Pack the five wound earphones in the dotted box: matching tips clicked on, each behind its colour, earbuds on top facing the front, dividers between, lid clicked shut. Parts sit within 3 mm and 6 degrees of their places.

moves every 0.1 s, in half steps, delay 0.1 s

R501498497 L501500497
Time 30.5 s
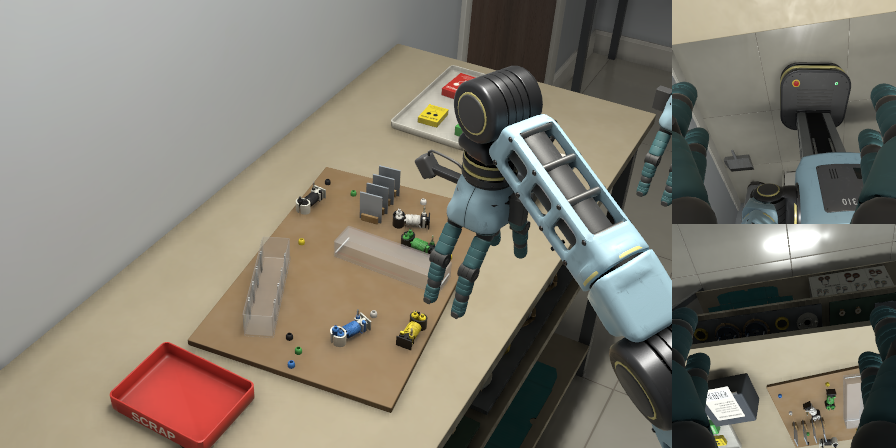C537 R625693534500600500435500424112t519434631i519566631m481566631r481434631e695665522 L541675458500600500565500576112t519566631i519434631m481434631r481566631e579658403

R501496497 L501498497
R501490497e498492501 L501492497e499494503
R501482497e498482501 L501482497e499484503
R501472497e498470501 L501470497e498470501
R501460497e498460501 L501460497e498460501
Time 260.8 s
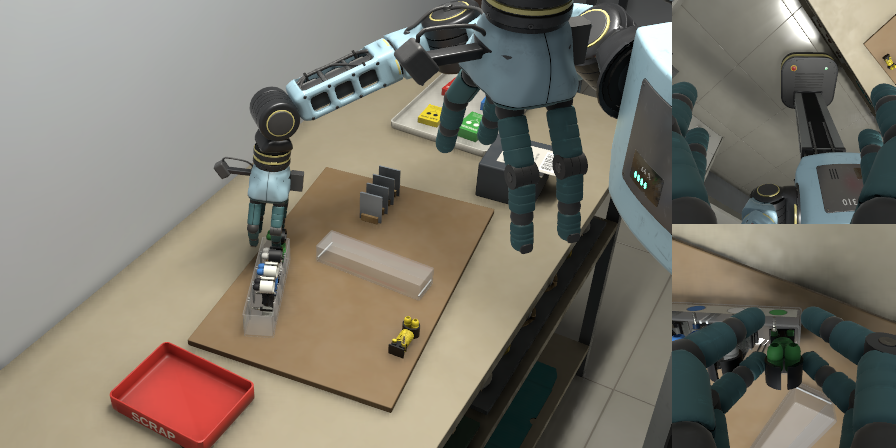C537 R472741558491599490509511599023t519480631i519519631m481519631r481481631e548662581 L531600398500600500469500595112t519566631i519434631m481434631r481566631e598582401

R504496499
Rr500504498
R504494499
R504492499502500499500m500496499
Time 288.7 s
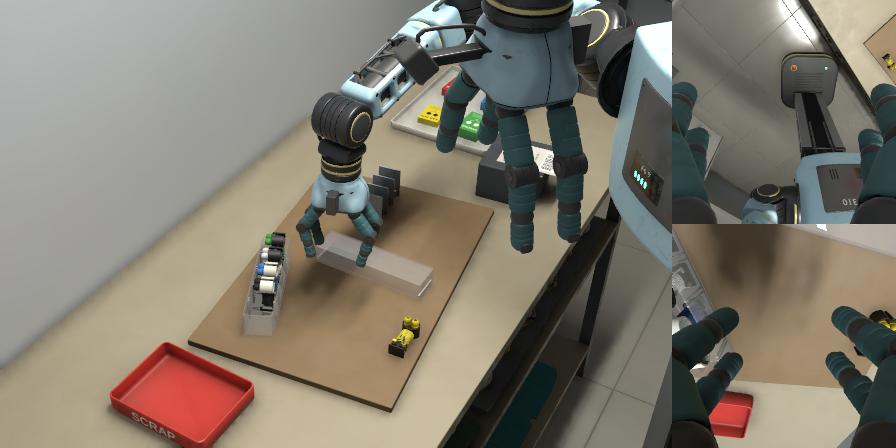C537 R504728532498600493595500469058t519464631i519538631m481538631r481462631e556653590 L531600398500600500469500595112t519566631i519434631m481434631r481566631e598582401

R632528435509524497500t500505500i500489500m500489500r500510500
R616534442508522497500t500504500i500495500m500495500r500505500
R587550456506516498500t500503499i500496499m500497499r500504499e484534482
R556562471504510499500t500510498i500489497m500489497r500512497e485538482
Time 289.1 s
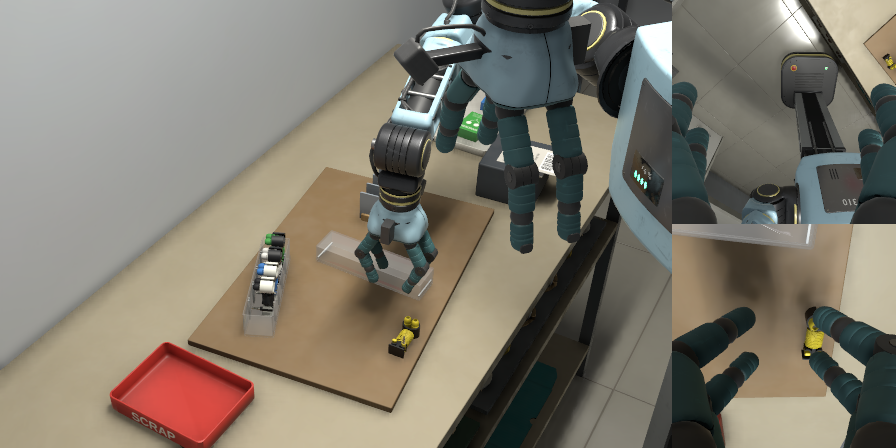C537 R525733522499600498590500456037t519473631i519527631m481526631r481473631e557655590 L531600398500600500469500595112t519566631i519434631m481434631r481566631e598582401

R529560486t500503499i500494499m500494499r500505499
R515548493t500498501i500500501m500500501r500500501
R506530498i500504501
Rt500497501i500504501m500504501r500496501
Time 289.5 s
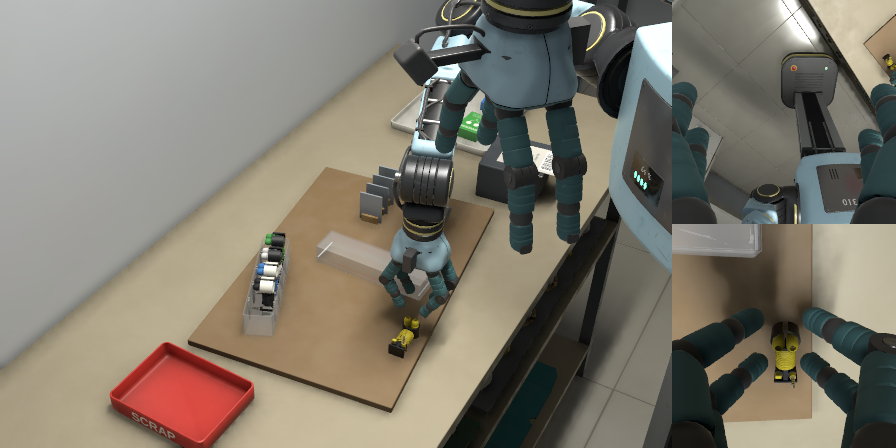C537 R532742519499600500588501452026t519478630i519520630m481521630r481479630e555661587 L531600398500600500469500595112t519566631i519434631m481434631r481566631e598583401

hold
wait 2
R502498499
hold
R502502499
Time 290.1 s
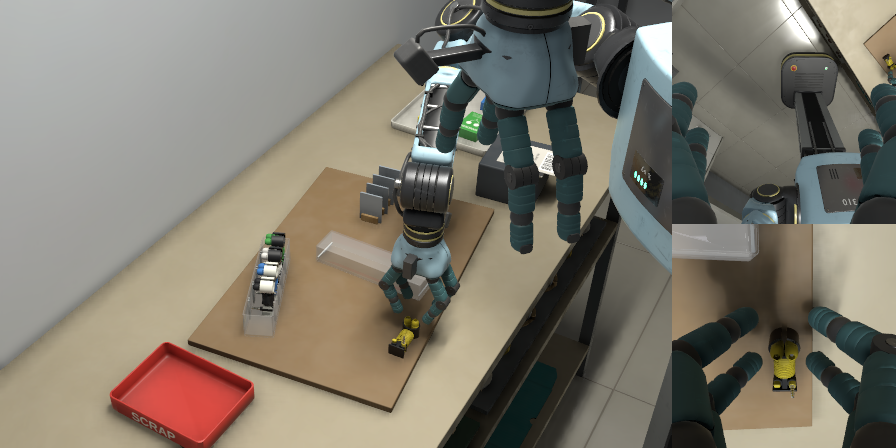C537 R532744519500600500588500452033t519475631i519524631m481524631r481475631e555661587 L531600398500600500469500595112t519566631i519434631m481434631r481566631e598583401

R501510497
R499520498
R499532498499500498500
R500536500
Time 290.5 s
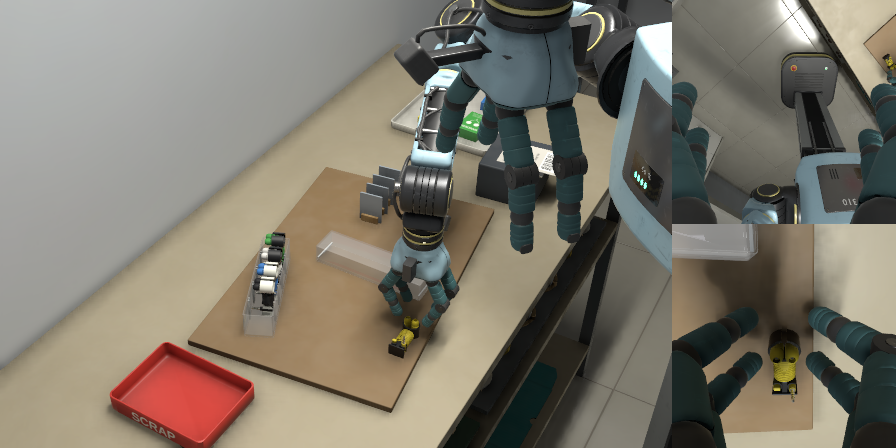C537 R532746519500600500588500452033t519475631i519524631m481524631r481475631e555662586 L531600398500600500469500595112t519566631i519434631m481434631r481566631e598583401

R502534499
R504524499
hold
R502504499
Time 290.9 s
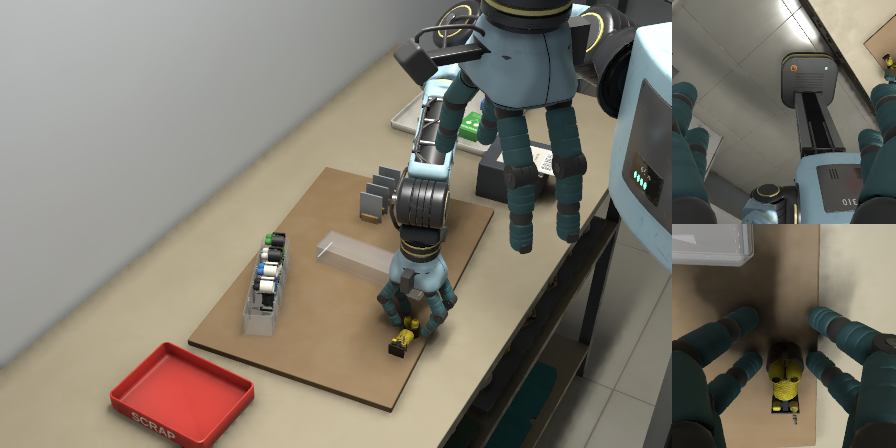C537 R532751519501600500588499452033t519475631i519524631m481524631r481475631e554665585 L531600398500600500469500595112t519566631i519434631m481434631r481566631e598583401

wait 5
R500500500
hold
hold
hold
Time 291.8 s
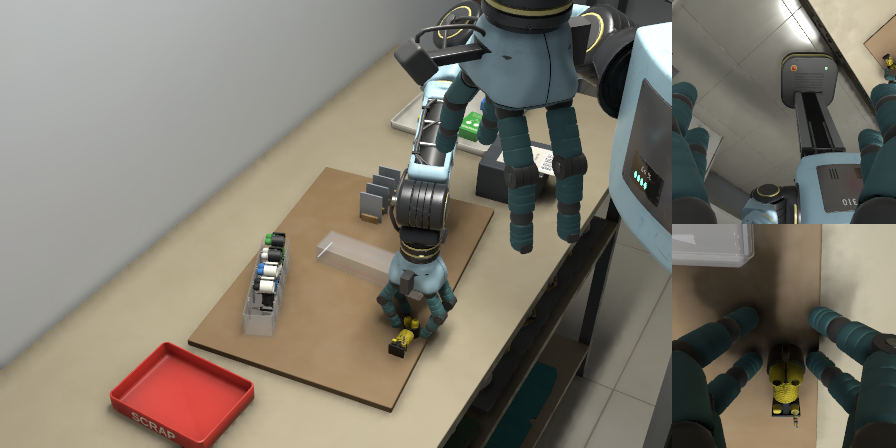C537 R532752519500600500588499452033t519475631i519524631m481524631r481475631e554665585 L531600398500600500469500595112t519566631i519434631m481434631r481566631e598583401

R504498501t500505500i500496500m500495500r500505500
Rt500502500i500498500m500498500r500502500
Rt500504500i500496500m500496500r500504500
hold
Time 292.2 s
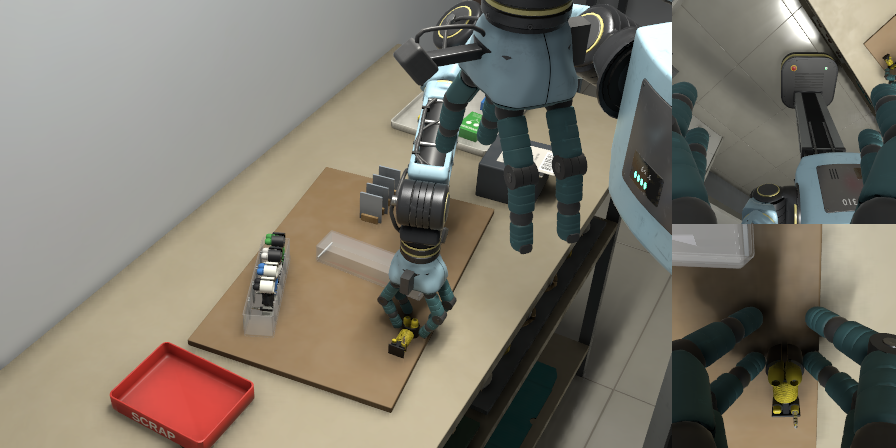C537 R532751519500600500588499452027t519478631i519522631m481522631r481478631e554665585 L531600398500600500469500595112t519566631i519434631m481434631r481566631e598583401

R501492497t500501500i500499500m500499500r500501500
R501484496t500501500i500499500m500498500r500502500
R496468489504500499500
R492458482509500497500
R485452469522500491500
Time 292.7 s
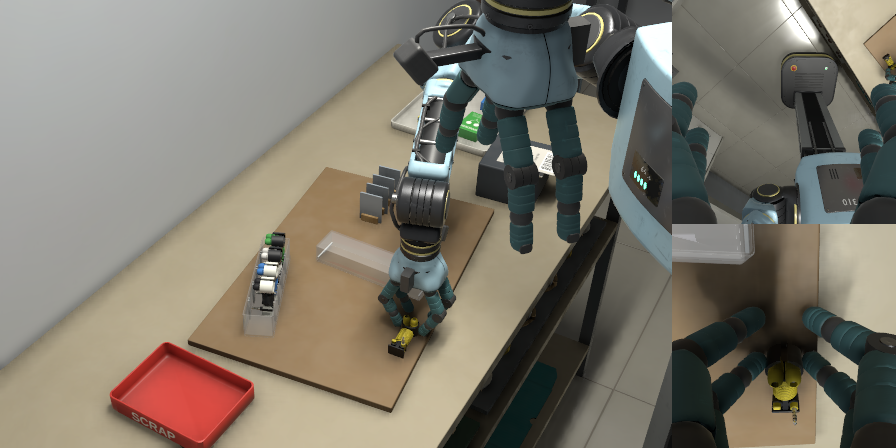C537 R531750518501600500588500452024t519480631i519520631m481521631r481479631e554665585 L531600398500600500469500595112t519566631i519434631m481434631r481566631e598583401

R480452460536500482500m500498499r500502499
R475456451550500473500m500497499r500503499
R473462444555500469500
R475472443
